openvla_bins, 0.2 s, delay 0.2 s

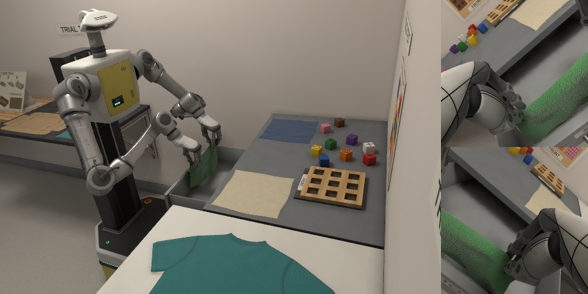R -115 73 1439, 11 88 47, 94 6 -32, 1, tips 16 38 134, 24 55 135, 5 55 137, -11 51 131. L -41 -15 1587, 11 88 47, -86 -16 49, 0, tips 18 -46 133, 26 -60 137, 7 -61 135, -11 -52 131. Base. Camera 1528, -11 -88 -47

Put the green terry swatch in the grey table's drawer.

129 132 130 128 128 128 0 128 128 128 128 128 128 128 128 128 128 128 128 129 132 130 128 128 128 0 128 128 128 128 128 128 128 128 128 128 128 128 128 128 128
